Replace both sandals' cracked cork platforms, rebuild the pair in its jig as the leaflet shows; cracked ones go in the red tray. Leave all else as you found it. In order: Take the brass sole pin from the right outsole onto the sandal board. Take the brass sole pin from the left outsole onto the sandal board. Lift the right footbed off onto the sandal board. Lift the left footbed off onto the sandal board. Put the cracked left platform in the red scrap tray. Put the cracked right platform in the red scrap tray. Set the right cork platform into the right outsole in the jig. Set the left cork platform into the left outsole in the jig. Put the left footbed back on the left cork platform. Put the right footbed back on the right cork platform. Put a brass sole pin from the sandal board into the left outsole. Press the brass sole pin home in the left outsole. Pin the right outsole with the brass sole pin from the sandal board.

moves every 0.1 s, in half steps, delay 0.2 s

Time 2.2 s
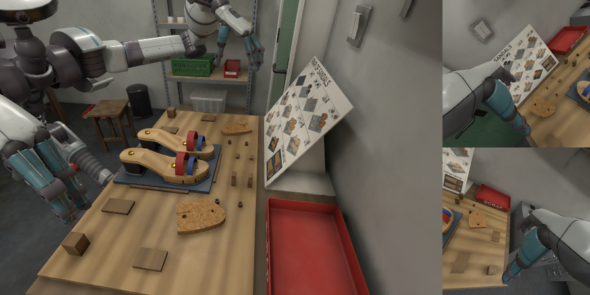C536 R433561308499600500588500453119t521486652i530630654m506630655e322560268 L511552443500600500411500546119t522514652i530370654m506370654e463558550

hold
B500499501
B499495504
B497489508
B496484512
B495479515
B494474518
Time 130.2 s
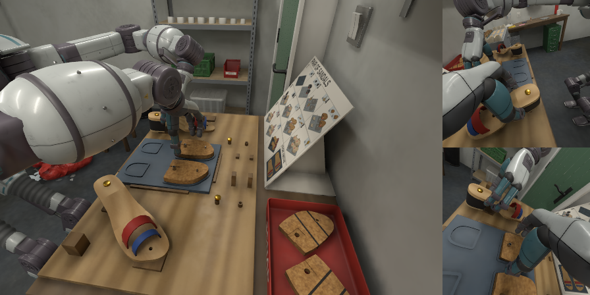C536 R472598393502600497543501590092t521502653i530613655m505614655e399540277 L449596433467594493493504600052t522479653i530407654m506407654e389550542

R505490475498562502500
R505492473498562502500
R505490473498562502500e487450508
R505490473498560502500e490452514
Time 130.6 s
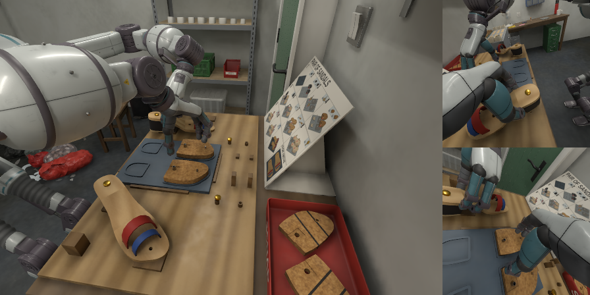C536 R473596387498600496576504564092t521502653i530613655m505614655e395528275 L449596433467594494493504600051t522479653i529407654m506407654e390550542

R505490473498562502500e495458519
R505492473499562504500e498462521
R505492473501562504500
R505490471501560504500
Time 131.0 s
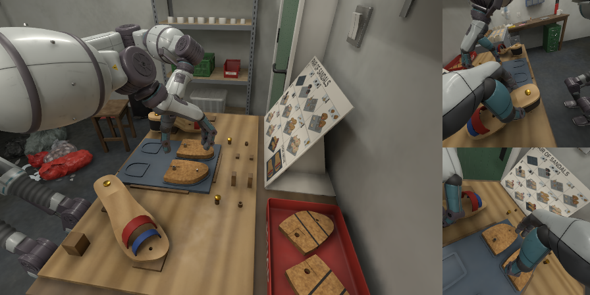C536 R474594381495600498596505527092t521502653i530613655m505614655e393519277 L449596433467594494493504600051t522479653i529407654m506407654e390550542

R505492471501560504500e505476526
R505492471499562504500e506472531
R503492473498560502500e506474529
R503492475498556502500e508480529
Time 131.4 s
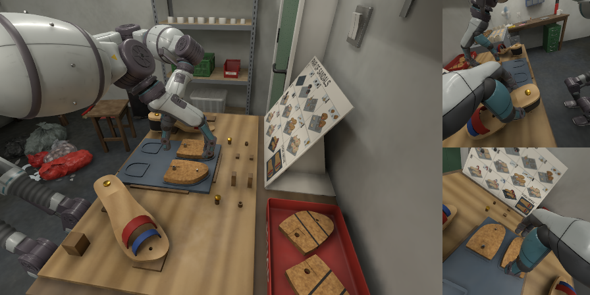C536 R475592376492600502599508485092t521502653i530613655m505614655e393513281 L449596433467594494493504600051t522479653i529407654m506407654e390550542

R504494479500548502500e507484525
R503496481501538504500
R500498490500522502500
hold
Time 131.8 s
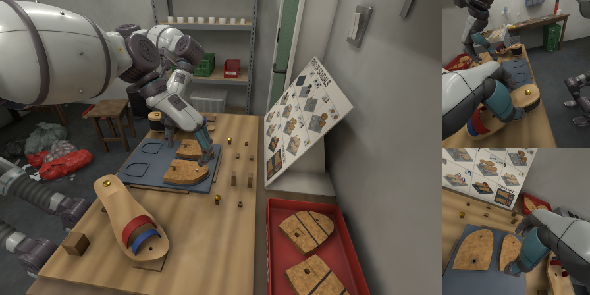C536 R476590371493600506586509450092t521502653i530613655m505614655e394509286 L449596433467594494493504600051t522479653i529407654m506407654e390550542

hold
hold
L500496500
L500490498
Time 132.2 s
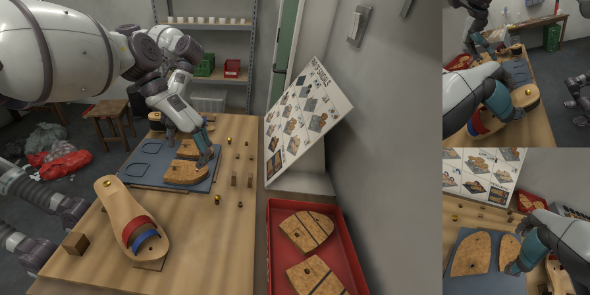C536 R476590370492599507583510445092t521502653i530613655m505614655e395509287 L449596433467594494493504600051t522479653i529407654m506407654e390550542

L499482492500500498500
L497474484499502496500
L496470466501508496500e523482481
L494468444501512494500e535476469
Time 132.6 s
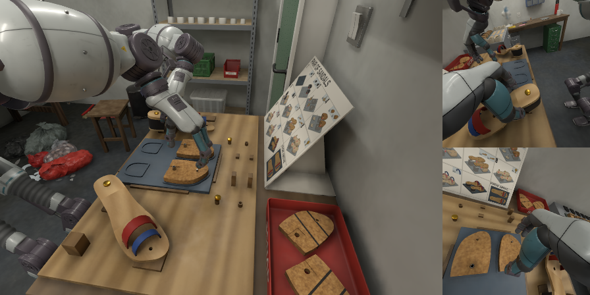C536 R476590370492599506583510445092t521502653i530613655m505614655e395509287 L449594432467594493493505600051t522479653i529407654m506407655e390550542

L493472420500518492500e551472456
L490480406500522488500e559478446
L489486400500522488500e564482439
L488496405500520488500e558484440
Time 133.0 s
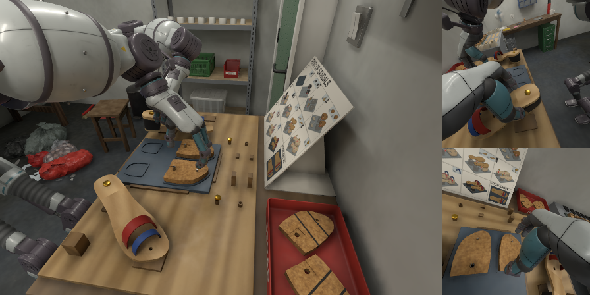C536 R476590370492599506583510445092t521502653i530613655m505614655e395509287 L447589420471596497503504600051t522479653i529407654m506407655e396546537

L489504421498518490500e547486448
L493510440499516492500
L496508468499510494500
L498504488
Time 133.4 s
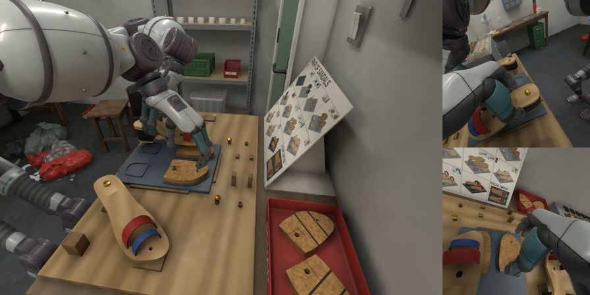C536 R476590370492599506583510445092t521502653i530613655m505614655e395509287 L446588402479598501517503598051t522479653i529407654m506407655e408542525

L500498500
hold
hold
hold
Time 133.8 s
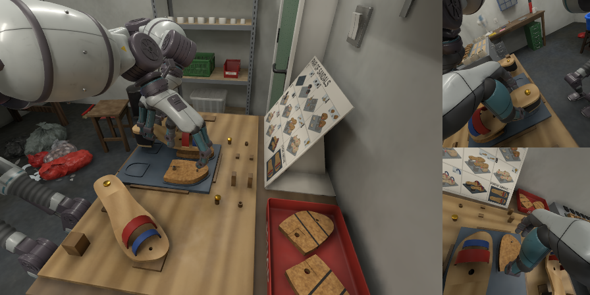C536 R476590370492599506583510445092t521502653i530613655m505614655e395508287 L445589400480598501520503598051t522479653i529407654m506407655e410542522

hold
hold
L503500495500498498500
L508502490t504450483
L510504486501500496500
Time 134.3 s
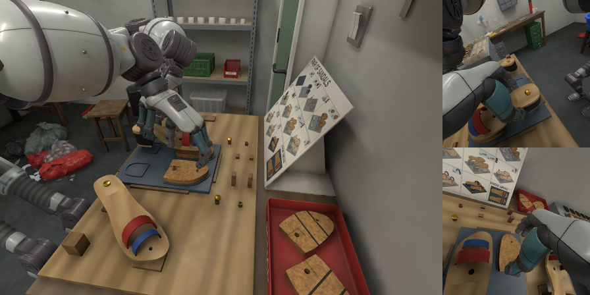C536 R476590370492599506583510445092t521502653i530613655m505614655e395508287 L445589399480598501520503598051t522479653i529407654m506407655e410542522

L510504486
L506504491
hold
L500500500
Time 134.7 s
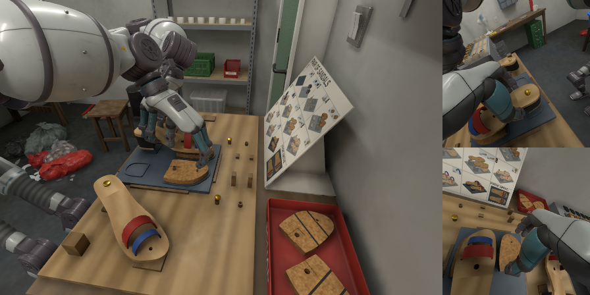C536 R476590370492599506583510445092t521502653i530613655m505614655e395508287 L447591397482598501520502598051t521479653i529407654m506407655e412542520

hold
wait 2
L500500500
L500500500500498498500
L500502500
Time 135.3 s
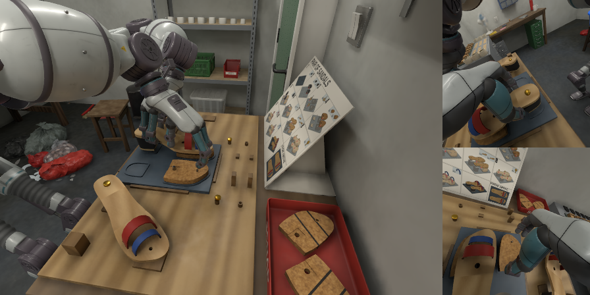C536 R476590370492599506583510445092t521502653i530613655m505614655e395508287 L448591397482598501520502598051t521479653i529407654m506407655e412542519

L500502500
L498504502
hold
L501500504
